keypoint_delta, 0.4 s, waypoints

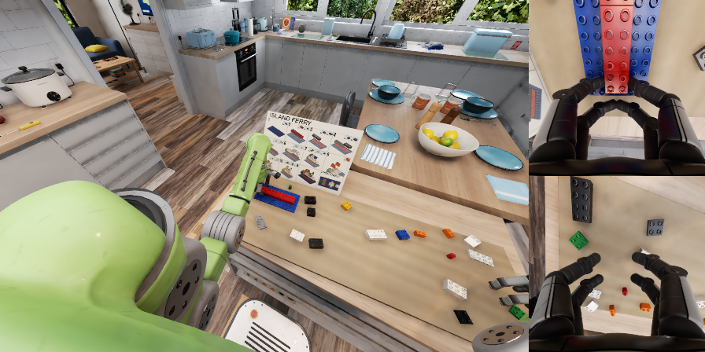R 667 567 75, 0 100 0, -100 0 10, 43, tips 18 -30 147, 18 29 147, -18 29 147, -18 -30 147. L -19 639 494, 1 100 0, -42 1 -91, 25, tips 19 20 146, 18 -22 146, -18 -6 142, -18 5 142. Base. Camera 675, 0 75 67, 100 0 0

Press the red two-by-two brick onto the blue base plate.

R501500502499501500499501500t500500500i500500500m500500500r500500500 L501501500496501496500501504t500502500i500498500m500498500r500502501 B500500500
